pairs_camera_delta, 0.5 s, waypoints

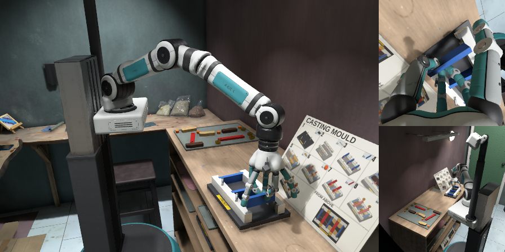R 236 216 880, -2 98 21, -33 -20 92, 9, tips 0 -13 146, 90 -29 145, 8 10 146, -7 10 146, -89 -29 145. Base. Camera 584, -3 -94 -33

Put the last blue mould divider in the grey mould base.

position x=+1 y=+7 z=-1 rotation rx=+5.6 ry=-0.7 rz=+1.6 grip=-9 thumb thumb_x=+0 thumb_y=+16 thumb_z=-10 index index_x=+0 index_y=+0 index_z=+0 middle middle_x=+2 middle_y=-10 middle_z=-5 ring ring_x=-1 ring_y=-9 ring_z=-3 little little_x=+0 little_y=+0 little_z=+0 | base forward=+0 left=+0 turn_left=+0.0
